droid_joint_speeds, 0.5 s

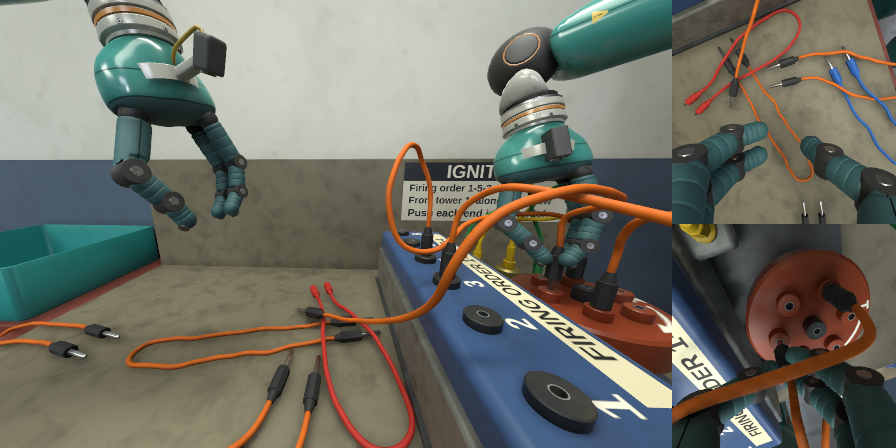R joints 101 70 -88 95 -68 95 -24, 428 -279 978, -31 -7 -95, -33 -93 18, 2, tips 0 -11 144, 12 10 146, -12 6 147. L joints 82 54 -45 105 97 -98 38, 442 113 1033, -3 -23 -97, -87 49 -9, 26, tips 0 22 146, 12 -21 147, -12 -21 147. Torso joints 469. Base. Head -4 13. Camera 200 -7 1071, 97 -7 -23, -7 -100 0

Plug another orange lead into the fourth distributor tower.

[-0.04, -0.02, -0.06, 0.02, -0.03, -0.10, 0.01, 1.00, 0.000, 0.014, -0.010, 0.000, -0.012, -0.006, 0.000, -0.012, -0.006, -0.01, 0.00, 0.00, 0.00, 0.00, 0.00, 0.00, 0.79, 0.000, 0.000, 0.000, 0.000, 0.000, 0.000, 0.000, 0.000, 0.000, 0.001, 0.000, 0.000, 0.000, 0.00, 0.00]
